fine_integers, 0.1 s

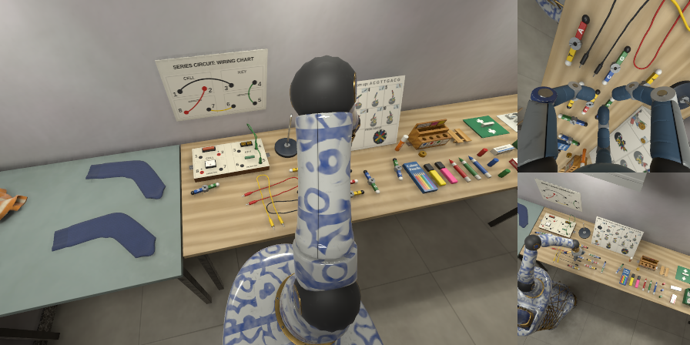R 439 -219 131, 2 -1 -100, 100 -1 2, 27, tips 0 -22 132, 19 11 133, -19 11 133. Base. Head -14 53. Camera 12 133 813, 58 -15 -80, -24 -97 0
43888,-21937,13106,22146,21989,146,2738,0,-2198,13246,1886,1064,13267,-1867,1051,13290,0,0,0,-2452,9245

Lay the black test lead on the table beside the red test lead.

43684,-22295,9282,22634,21703,-2,2752,0,-2213,13250,1893,1075,13260,-1874,1061,13284,-2,8,-1,-2462,9216
